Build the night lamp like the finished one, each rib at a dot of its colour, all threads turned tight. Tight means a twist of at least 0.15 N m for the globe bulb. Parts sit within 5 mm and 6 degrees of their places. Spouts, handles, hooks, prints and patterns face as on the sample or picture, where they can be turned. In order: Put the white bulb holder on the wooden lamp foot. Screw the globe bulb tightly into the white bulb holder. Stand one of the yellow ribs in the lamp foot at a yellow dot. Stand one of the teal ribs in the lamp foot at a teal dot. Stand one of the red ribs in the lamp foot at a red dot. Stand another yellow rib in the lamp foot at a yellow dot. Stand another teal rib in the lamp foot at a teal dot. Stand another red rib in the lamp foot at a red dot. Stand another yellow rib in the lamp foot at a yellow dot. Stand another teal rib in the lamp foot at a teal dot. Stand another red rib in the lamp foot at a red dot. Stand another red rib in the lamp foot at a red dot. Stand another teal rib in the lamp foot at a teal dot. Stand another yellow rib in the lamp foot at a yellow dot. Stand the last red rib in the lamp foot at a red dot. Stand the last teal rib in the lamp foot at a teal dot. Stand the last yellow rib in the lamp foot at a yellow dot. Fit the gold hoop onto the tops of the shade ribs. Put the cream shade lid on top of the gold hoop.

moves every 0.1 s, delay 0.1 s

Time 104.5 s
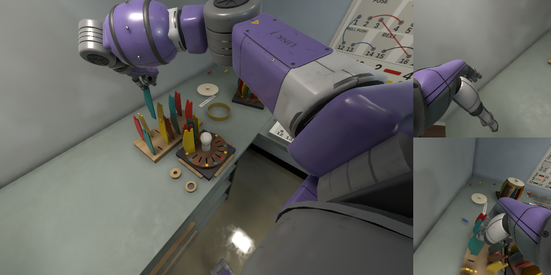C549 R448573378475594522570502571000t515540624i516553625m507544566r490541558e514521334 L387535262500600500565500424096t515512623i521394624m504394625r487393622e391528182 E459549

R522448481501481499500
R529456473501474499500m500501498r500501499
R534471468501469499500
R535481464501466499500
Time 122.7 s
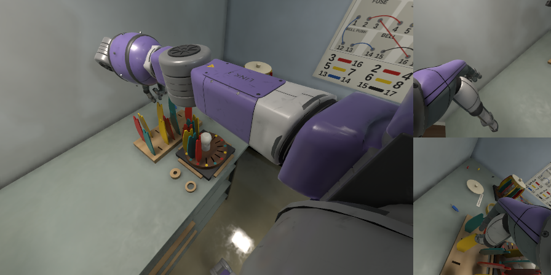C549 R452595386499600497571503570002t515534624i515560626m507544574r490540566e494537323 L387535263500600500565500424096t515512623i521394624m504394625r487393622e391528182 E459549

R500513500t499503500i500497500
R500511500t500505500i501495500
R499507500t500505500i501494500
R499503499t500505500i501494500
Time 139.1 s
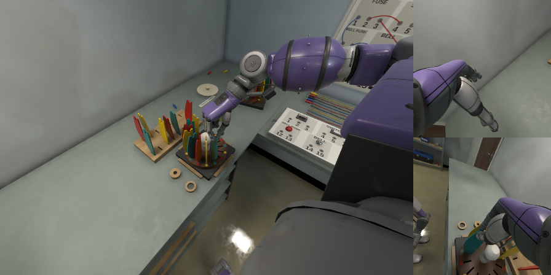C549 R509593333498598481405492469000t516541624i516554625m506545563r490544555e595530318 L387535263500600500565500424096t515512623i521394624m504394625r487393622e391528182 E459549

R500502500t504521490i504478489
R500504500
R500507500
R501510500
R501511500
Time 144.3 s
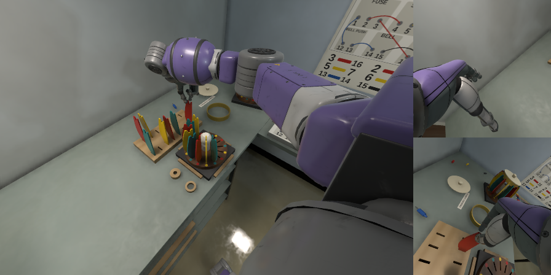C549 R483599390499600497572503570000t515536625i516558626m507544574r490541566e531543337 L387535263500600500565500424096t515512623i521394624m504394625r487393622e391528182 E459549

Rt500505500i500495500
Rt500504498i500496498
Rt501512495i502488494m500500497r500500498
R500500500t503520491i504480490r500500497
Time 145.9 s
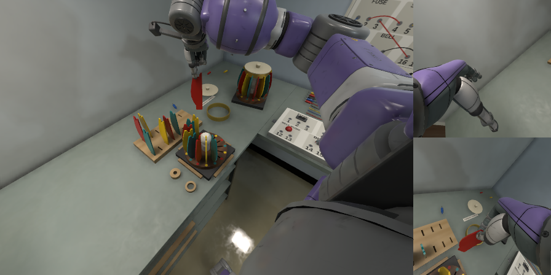C549 R493565380501600501506499600000t515541624i517554625m507544564r490542557e564529336 L386536263500600500565500424096t515512623i521394624m504394625r487393622e391528182 E459549

R513500477500465500500
R513501477500464501500
R512500477501465502500
R513500477501465502500
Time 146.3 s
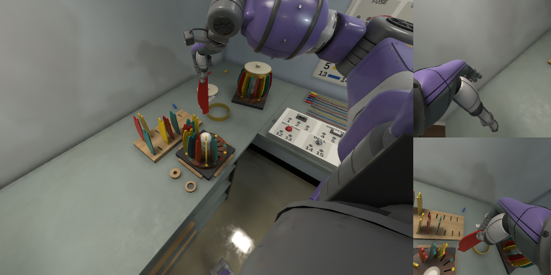C549 R499565369500600503453497588000t515541624i517554625m507545563r490543556e583529327 L387535263500600500565500424096t515512623i521394624m504394625r487393622e391528182 E459549

R513501478500465501500
R512500479500465501500
R512500478499465502500
R513501478499465502500
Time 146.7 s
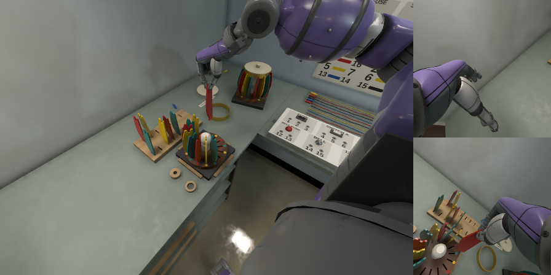C549 R504564359497600504414495551000t515541624i517554625m507545563r490543556e595527317 L387535263500600500565500424096t515512623i521394624m504394625r487393622e391528182 E459549

R513501479499465502500
R512500479499465502500
R512500478499465501500
R513502478499464501500
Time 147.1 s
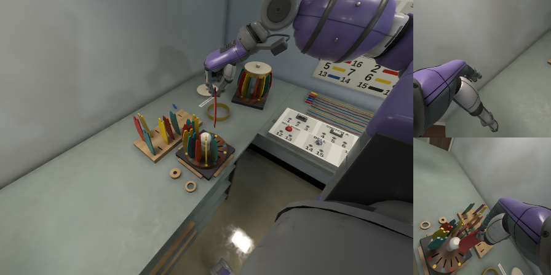C549 R510564349492600502400492501000t515541624i517554625m507545563r490543556e600526313 L387535263500600500565500424096t515512623i521394624m504394625r487393622e391528182 E459549

R512505479498465501500
R511510480498467501500
R509519483498472500500
R507527486498477500500
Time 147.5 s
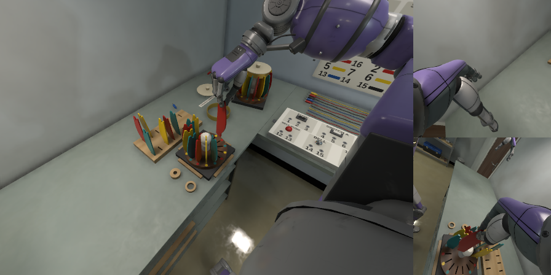C549 R515566339491600497413490451000t515541624i517554625m507545563r490543556e598526314 L387535263500600500565500424096t515512623i521394624m504394625r487393622e391528182 E459549

R505530492499487500500
R503530496499494500500
R501523498
R500514500500499500500
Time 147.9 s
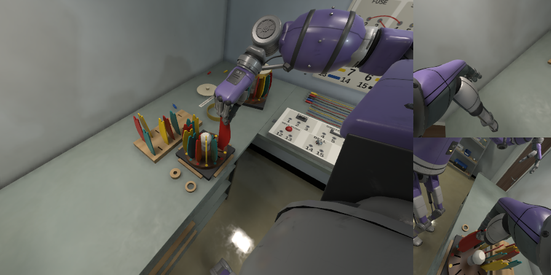C549 R517579335492599493427489433000t515541624i517554625m507545563r490543556e596528316 L387535263500600500565500424096t515512623i521394624m504394625r487393622e391528182 E459549

R500507501
R500502500
hold
hold
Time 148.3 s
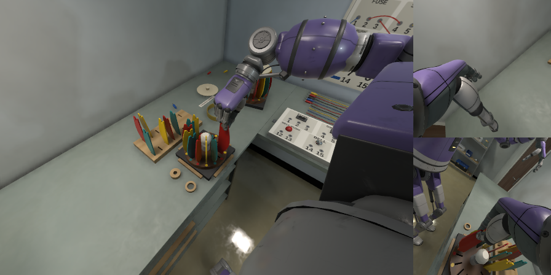C549 R517583335492599493427489432000t515541624i517554625m507545563r490543556e596529317 L387535263500600500565500424096t515512623i521394624m504394625r487393622e391528182 E459549

hold
R498502502
R497505504
R496509506500499499500
R496511506
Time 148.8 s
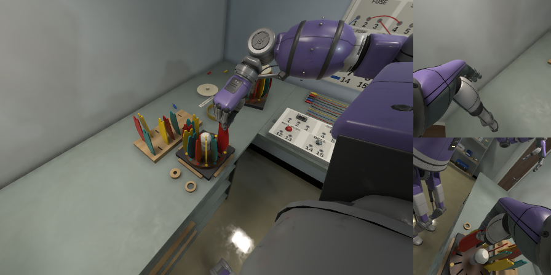C549 R517584336492599493427489432000t515541624i517554625m507545563r490543556e595529317 L387535263500600500565500424096t515512623i521394624m504394625r487393622e391528182 E459549

R497512504
R499512501
R500512500
R500511500
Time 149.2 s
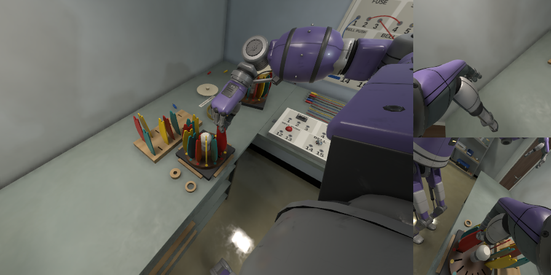C549 R516589337493599493428490432000t515541624i517554625m507545563r490543556e593531319 L387535263500600500565500424096t515512623i521394624m504394625r487393622e391528182 E459549

R500508500
R500506500
hold
hold
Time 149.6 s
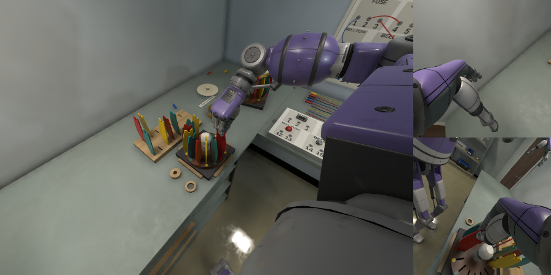C549 R516593337492599493428489432000t515541624i517554625m507545563r490543556e592531320 L387535263500600500565500424096t515512623i521394624m504394625r487393622e391528182 E459549

hold
R500502500t504521491i504478490
R500504500
R500507500
R499509500501500500500
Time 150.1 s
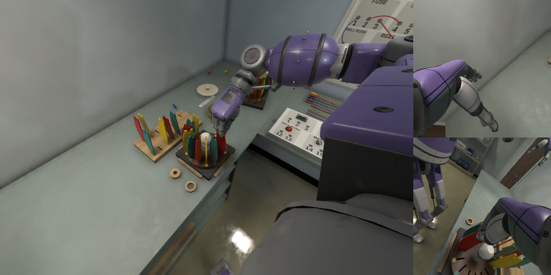C549 R516593337492599493428490432000t515541624i516553625m507545563r490543556e592531320 L387535263500600500565500424096t515512623i521394624m504394625r487393622e391528182 E459549

R499511500
R500511499
R500509500
R500507500
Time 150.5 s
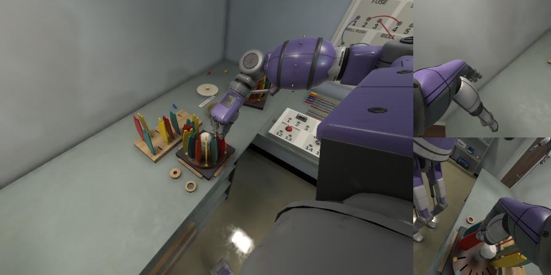C549 R515596337492599494428490432000t515541624i516553625m507545563r490543556e592532320 L387535263500600500565500424096t515512623i521394624m504394625r487393622e391528182 E459549

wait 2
R500503500t502511496i502488495
R500502500t501500500i500499500
R500501500t500499500i500501500
R500499500t500499500i500502500
R500494500t500498500
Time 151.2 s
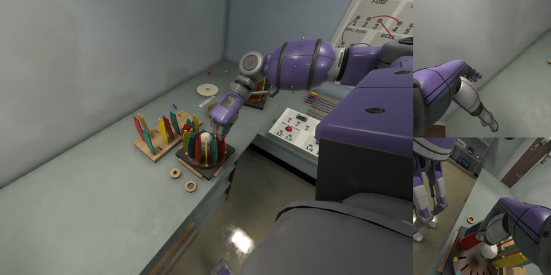C549 R515597337492599494428490432000t515539624i516555626m507545563r490543556e592532320 L387535263500600500565500424096t515512623i521394624m504394625r487393622e391528182 E459549

R499486501t500498500i499502500
R496476502t500498500i499503500
R492470504500500499500m500500501r500500501
R482473509t500498500i500502500m500501504r500498505
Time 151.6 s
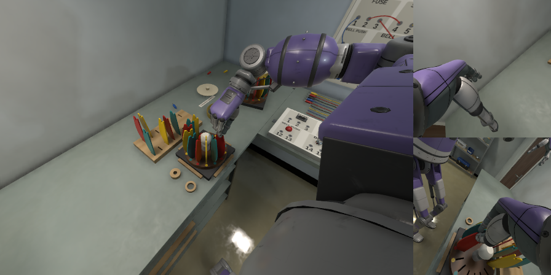C549 R515591337492600494428490432000t515537624i516557625m507545563r490543556e592531320 L387535263500600500565500424096t515512623i521394624m504394625r487393622e391528182 E459549

R471483515501499499500t500498500m500499507r500499505
R460493521501499499500i500501500m500499504r500499505
R452498525501500498500m499499506r500499505e453509528
R448500527502500498500m500499504r500499505e447506526
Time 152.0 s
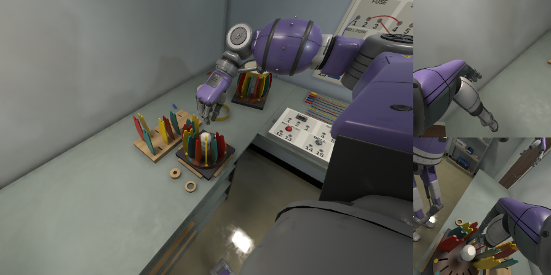C549 R503583344494600495428492431002t515535624i516559625m507544569r490541561e582534327 L387535263500600500565500424096t515512623i521394624m504394625r487393622e391528182 E459549

R448500527503500498500m500499504
R448500526m500500502
R450501526502499498500m500500502
R455502524t500499500
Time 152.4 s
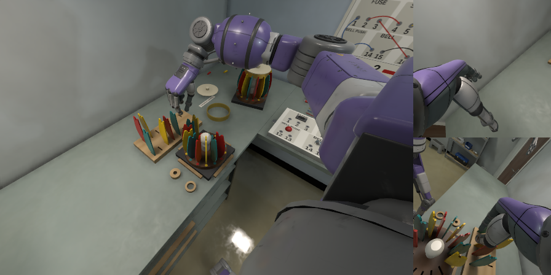C549 R480583355497600496428495431001t515535624i516560625m507543573r490540566e558537337 L386536263500600500565500424096t515512623i521394624m504394625r487393622e391528182 E459549

R460505521502500499500
R472510515
R483516510502500500500
R493524505e488505498
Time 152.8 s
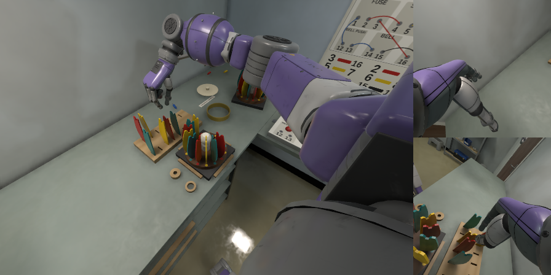C549 R464585364499600498429498430002t515534624i516560625m507543574r490540566e535538339 L386536263500600500565500424096t515512623i521394624m504394625r487393622e391528182 E459549

R498528502e494508499
R500526501
R500523500t500502500i500498500
R500516500t500504500i500495500
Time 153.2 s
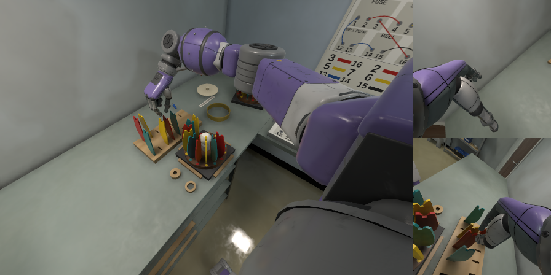C549 R462596366499600499429498430002t515534624i516560625m507543574r490540566e530542338 L386536263500600500565500424096t515512623i521394624m504394625r487393622e391528182 E459549

R500510500
R500505500t500504500i500495500
Rt500504500i500495500
hold
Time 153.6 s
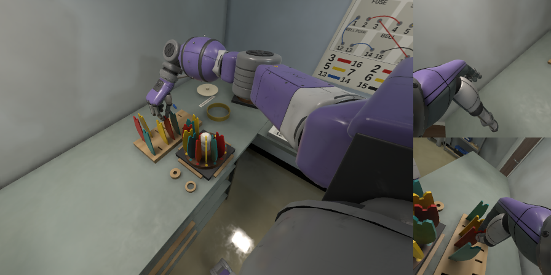C549 R462601366499600499429498430000t515537624i516555626m507543574r490540566e530544337 L386535263500600500565500424096t515512623i521394624m504394625r487393622e391528182 E459549

Rt501506498i501492497m500500499
Rt502514494i503484492m500500497r500500497
R500498500t503522490i504478489
R500493500m500500497r500500497
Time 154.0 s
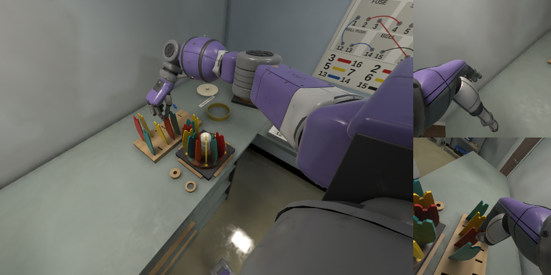C549 R462601366499600499429499430000t515539624i516553625m507543573r490540565e530544337 L386536263500600500565500424096t515512623i521394624m504394625r487393622e391528182 E459549

R500486500m500500497r500500497
R499474499m500500497
R498463498m500500497r500500497
R498453497
